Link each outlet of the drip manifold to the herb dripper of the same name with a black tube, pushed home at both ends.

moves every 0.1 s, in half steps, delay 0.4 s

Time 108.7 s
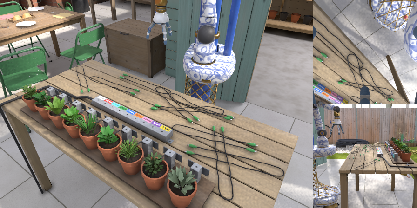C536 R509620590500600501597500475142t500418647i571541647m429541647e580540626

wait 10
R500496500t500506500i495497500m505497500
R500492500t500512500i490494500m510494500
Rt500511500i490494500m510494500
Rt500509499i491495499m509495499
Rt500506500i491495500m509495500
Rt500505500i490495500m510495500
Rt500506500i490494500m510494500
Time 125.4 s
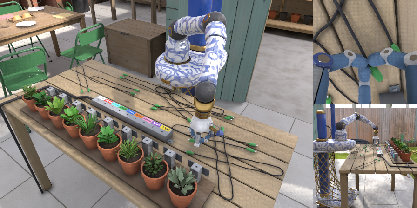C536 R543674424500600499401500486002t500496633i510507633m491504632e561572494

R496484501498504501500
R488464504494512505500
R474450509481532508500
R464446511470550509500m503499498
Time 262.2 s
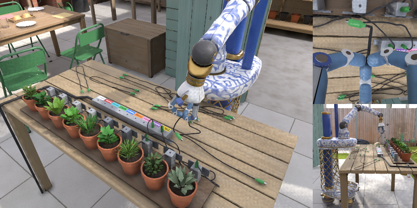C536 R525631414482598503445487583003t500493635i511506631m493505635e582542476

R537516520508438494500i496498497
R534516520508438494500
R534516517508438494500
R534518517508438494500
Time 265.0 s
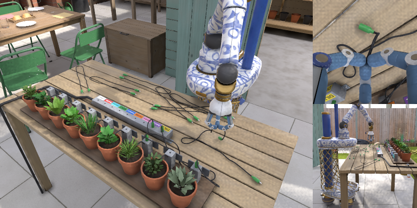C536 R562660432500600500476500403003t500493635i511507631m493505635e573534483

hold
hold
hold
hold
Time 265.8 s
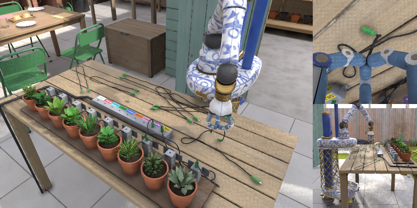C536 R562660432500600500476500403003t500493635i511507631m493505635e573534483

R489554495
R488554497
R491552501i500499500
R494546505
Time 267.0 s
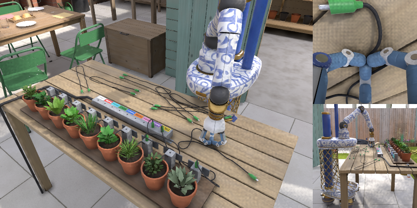C536 R558682432500600500476500403003t500493635i511506630m493505635e568547470

Rt500495497i505503501m498500497
Rt500486499i509505502m490505498
Rt500485499i509505502m487507499
Rt500488500
hold
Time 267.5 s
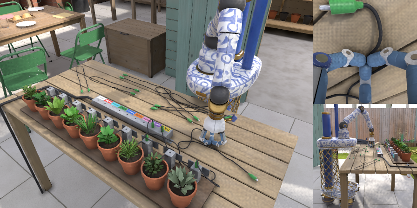C536 R558682432500600500476500403004t500492634i511506630m492505635e568547470

Rt500498500
hold
hold
hold
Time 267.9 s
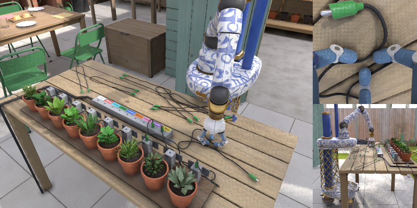C536 R558682432500600500476500403030t500477633i520511632m481511633e568547470

hold
hold
R500496500
R500494500
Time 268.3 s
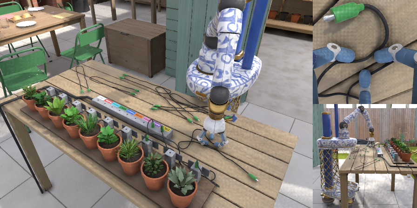C536 R558682432500600500476500403032t500476633i520512632m479512633e568547470

R498488501
R498480501
R503474500500506500500
R512474499500514500500
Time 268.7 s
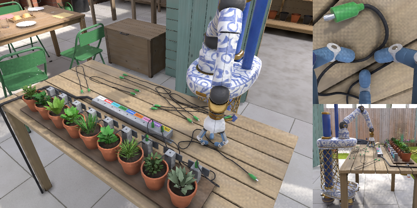C536 R558681431500600500476500403032t500476633i520512632m479512633e569547471

R526476499500530500500
R543476501502550499500
R554478500502562499500
R559484500500564500500
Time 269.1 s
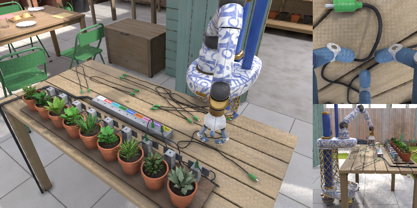C536 R559676431500600500471499404032t500476633i520512632m479512633e570544473

R560492498500566500500
R560498498500568500500e565506508
R549504499500556500500e555508505
R533510501500534500500e532510499
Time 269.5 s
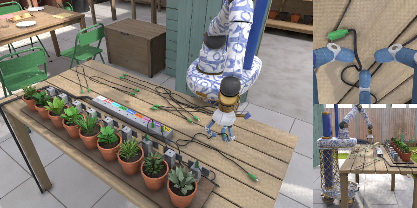C536 R568672431500600500439500421032t500476633i520512632m479512633e578541475

R516510501500516500500e514508495
R504504499500506500500e505504497
hold
hold
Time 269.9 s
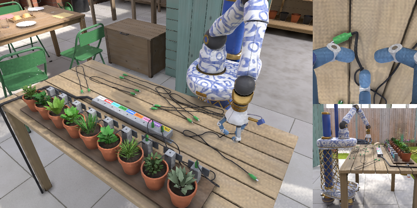C536 R580672431499600500411499455032t500476633i520512632m479512633e591542477

R511500495499512498500
R526502489500528497500
R542504480502550499500
R551506475500566500500
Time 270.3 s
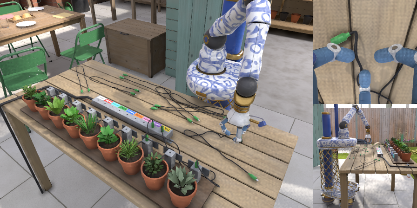C536 R581673431499600500409499459032t500476633i520512632m479512633e593543476

R542506480500556500500
R525504487500534500500
R511502495500516500500
hold
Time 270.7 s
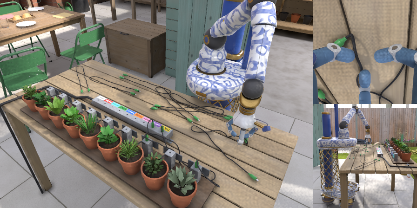C536 R588674427500600500401500486032t500476633i520512632m479512633e598545476

hold
hold
hold
R514500492
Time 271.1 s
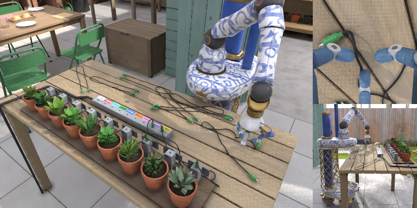C536 R593675425499600501400499510032t500476633i520512632m479512633e605549476

R532498479
R556498465
R570498457
R559500465
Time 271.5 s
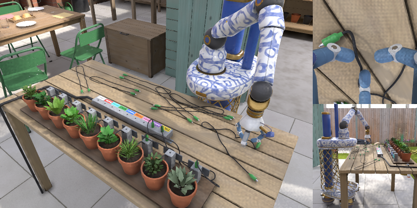C536 R594675424500600501400500509032t500476633i520512632m479512633e605549476

R536502479
R517502490
hold
hold
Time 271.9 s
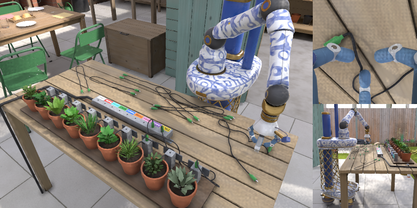C536 R606675416499600501400499509032t500476633i520512632m479512633e612555475

hold
hold
hold
hold
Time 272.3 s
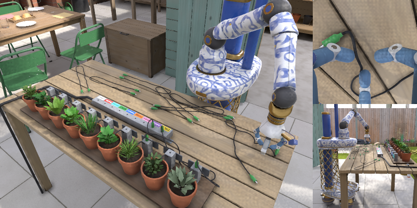C536 R608675415499600500400499509032t500476633i520512632m479512633e613556474

hold
R510494490500512500500
R522490479499530498500
R536490467499554498500
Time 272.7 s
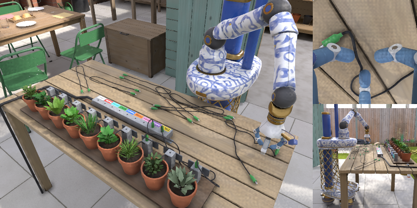C536 R608675415499600500400499509032t500476633i520512632m479512633e613556474

R544494461499570498500e539540499
R535502470500556500500e533538498
R522506482500534500500e516526496
R509504491499516498500e505512497
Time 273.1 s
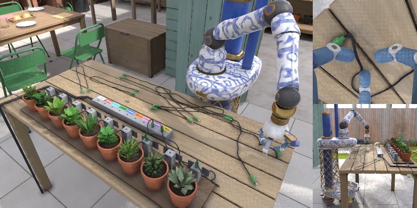C536 R612674412500600500403500525032t500476633i520512632m479512633e614557474

hold
hold
R498498501500500500500
hold
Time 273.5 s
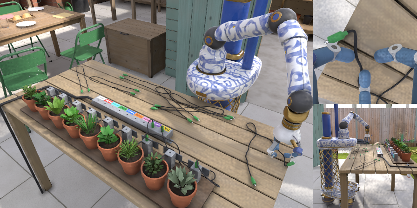C536 R618674406500600500419500558032t500476633i520512632m479512633e621564474

R500500500
hold
hold
hold
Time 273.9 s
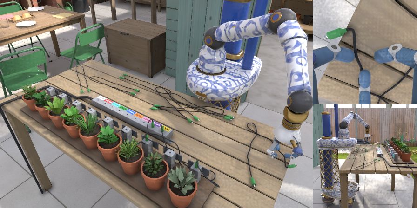C536 R618674406500600500419501559032t500476633i520512632m479512633e621565474

hold
R500500500500486500500
R500500500500468500500
R500498500500444500500
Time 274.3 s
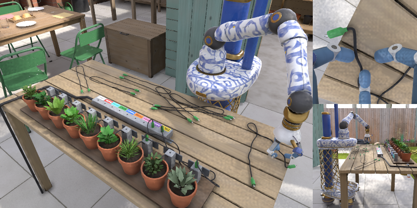C536 R618674406500600500419501559032t500476633i520512632m479512633e621565474

R502498499498426501500
R502498499498418501500
R500498497498416501500
R502500499500418500500
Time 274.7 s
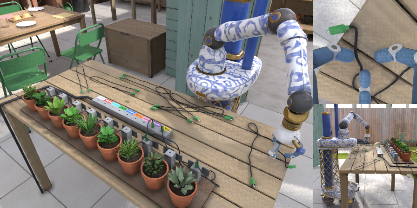C536 R618674406500600500407500538032t500476633i520512632m479512633e619564473

R502500499499418498500
R502498499499416498500
R500498500498416501500
R502500499498418501500
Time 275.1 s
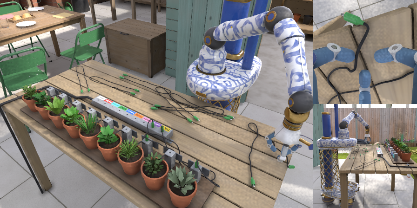C536 R619674405500600500401500484032t500476633i520512632m479512633e615562472

R502500499500418500500
R499498498500418500500e483498493
R500498500498418501500
R503500500498418501500
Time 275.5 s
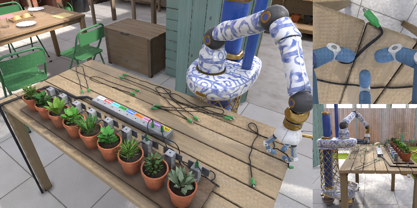C536 R619674405500600499436500423032t500476633i520512632m479512633e609560469

R502500499500416500500
R500500497500416500500
R500500500498418501500
R500498500498418501500
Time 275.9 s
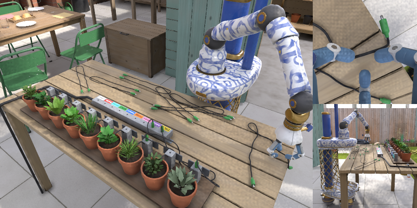C536 R619674405500600499486499401032t500476633i520512632m479512633e606560468

R502498499500418500500
R502500499500418500500
R502500499498418501500
R502498499498416501500
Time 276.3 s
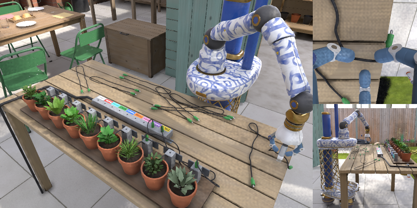C536 R620674405500600499555499416032t500476633i520512632m479512633e599560466

R502498499498418501500
R502500499500418500500
R500500500500416500500
R500500500498416501500
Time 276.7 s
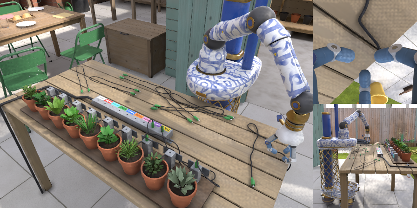C536 R620674404500600499591499457032t500476633i520512632m479512633e595560464

R500500500498420501500
R502500499500442500500
R502500499500466500500
R500500500500482500500
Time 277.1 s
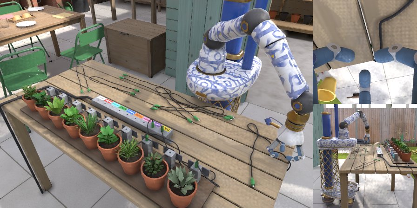C536 R620674404501600500598499520032t500476633i520512632m479512633e590561462

hold
hold
hold
R502500506t500502500i499499501m502499500
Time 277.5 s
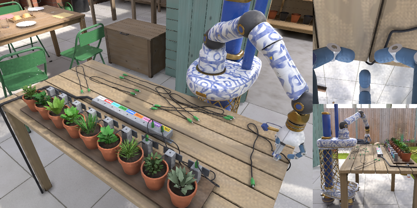C536 R621674404501600500583500555032t500476633i520512632m479512633e587563461

R503500510t500505498i496498498m505497497
R504500516500496500500t500502500i499499500m501499500
R506502523500490500500
R506506523500484500500
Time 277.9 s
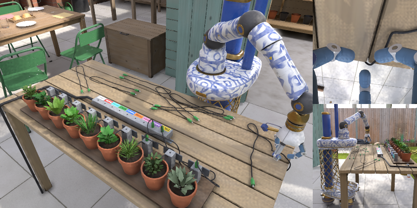C536 R621674404501600500583500556032t500476633i520512632m480512633e586562461

R504512519500480500500
R502518513500482500500
R501522509500486500500
R502518503
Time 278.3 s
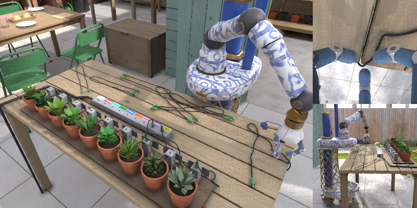C536 R622675409501600500578500562028t500478633i519511632m481511633e587561462

R500512500
hold
hold
hold
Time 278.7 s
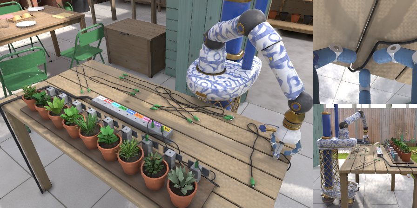C536 R623679411501600500572500570028t500478633i519511632m481511633e586562461

R500502500
R500504500
hold
hold
hold
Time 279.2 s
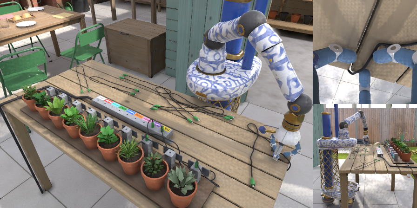C536 R622680410501600500572500570028t500478633i519511632m481511633e587563461

hold
Rt500504500i496498500m505498500
hold
Rt500504500i496498500m505497500
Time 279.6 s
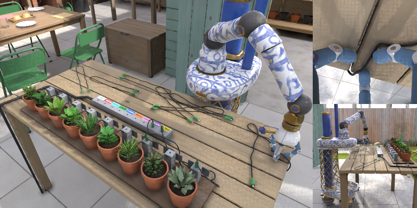C536 R622681410501600500572500570028t500478633i519511632m481511633e587563460

Rt500504500i496498500m505497500
Rt500504500i496498500m505497500
Rt500504500i496498500m505497500
Rt500504500i496498500m505497500
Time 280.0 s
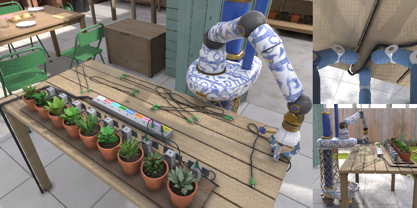C536 R623681410501600500572500570020t500482633i516509632m485509633e587563460

Rt500504500i496498500m505497500
Rt500505500i496498500m505497499
Rt500505500i495497500m505497499
Rt500506499i495497499m506497498
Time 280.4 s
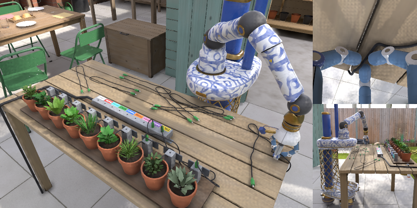C536 R623681410501600500572500570009t500487633i512507633m491506633e587563460

Rt500501499i494496499m502499499
Rt500503498i497498497m504498497
Rt500505496i494496495m507496495
Rt500508495i491495493m510494493
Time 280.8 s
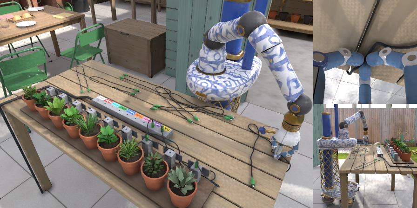C536 R623681410501600500572500570004t500490634i509506634m493504635e587563460

Rt500508495i490494492m510494492
R502498499
R506494495
R515490490e516502501
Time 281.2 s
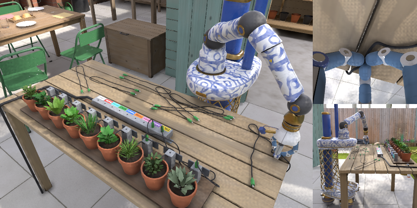C536 R623681410501600500572500570002t500491634i508505634m494504634e587563460

R524488483
R534488476
R537488473
R536484474
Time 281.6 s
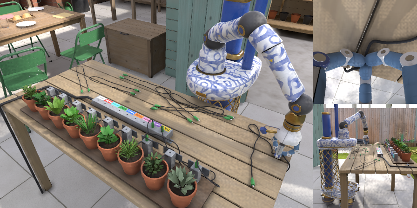C536 R624679409501600500572500569000t500492633i508505634m495504633e588563461

R529476479
R518480487
R508490494
hold
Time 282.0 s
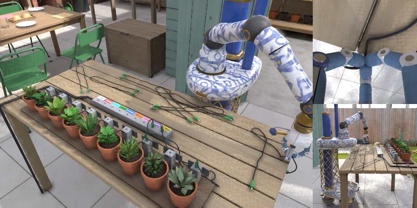C536 R631677404501600500572500570000t500492633i508504634m495504633e592567460

hold
hold
hold
hold
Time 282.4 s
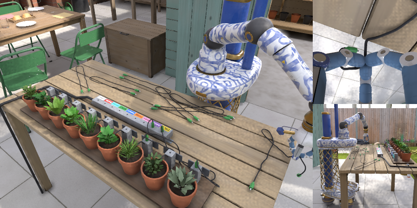C536 R634674402501600500572500570000t500492633i508504634m495504633e594568459

hold
hold
hold
hold
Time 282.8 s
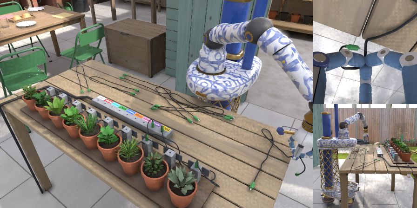C536 R634674402501600500572500570000t500492633i508504634m495504633e594568459

hold
hold
hold
R500486500
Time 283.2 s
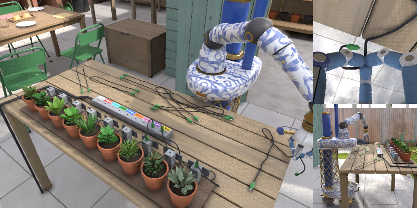C536 R634674402501600500572500570000t500492633i508504634m495504633e594568459

R500470500
R498454501
R497442502
R495436506
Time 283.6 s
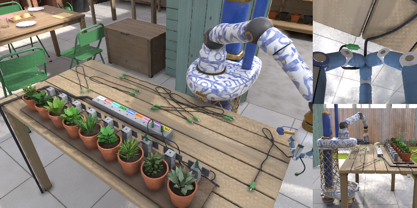C536 R634674402501600500572500570000t500492633i508504634m495504633e594568459

R491438509
R485456510500502500500
R478476514501510502500
R468486518501528502500
